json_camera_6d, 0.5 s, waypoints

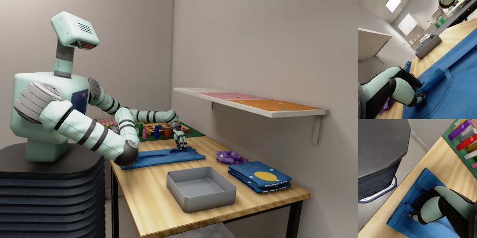R -241 190 1100, 18 93 -31, -19 34 92, 8, tips 13 30 104, 18 50 105, 4 52 104. L 9 156 1262, 8 99 -8, -54 11 84, 8, tips 13 -29 104, 18 -50 105, 4 -51 105. Base. Camera 1242, 4 -98 -22
{"right": {"position": [-0.241, 0.190, 1.100], "rotation": [-0.966, 0.103, -0.239, -0.192, 0.340, 0.921], "gripper": 0.008, "thumb": [0.013, 0.030, 0.104], "index": [0.018, 0.050, 0.105], "middle": [0.004, 0.052, 0.104]}, "left": {"position": [0.009, 0.156, 1.262], "rotation": [-0.840, 0.028, -0.542, -0.536, 0.112, 0.837], "gripper": 0.008, "thumb": [0.013, -0.029, 0.104], "index": [0.018, -0.050, 0.105], "middle": [0.004, -0.051, 0.105]}, "base": [0.000, 0.000, 0.000]}

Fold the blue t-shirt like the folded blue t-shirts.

{"right": {"position": [-0.243, 0.189, 1.103], "rotation": [-0.968, 0.096, -0.233, -0.200, 0.272, 0.941], "gripper": 0.025, "thumb": [0.012, 0.021, 0.104], "index": [0.017, 0.058, 0.105], "middle": [0.003, 0.058, 0.105]}, "left": {"position": [0.007, 0.155, 1.265], "rotation": [-0.834, 0.041, -0.550, -0.549, 0.033, 0.835], "gripper": 0.025, "thumb": [0.013, -0.020, 0.104], "index": [0.017, -0.058, 0.105], "middle": [0.003, -0.058, 0.105]}, "base": [0.000, 0.000, 0.000]}
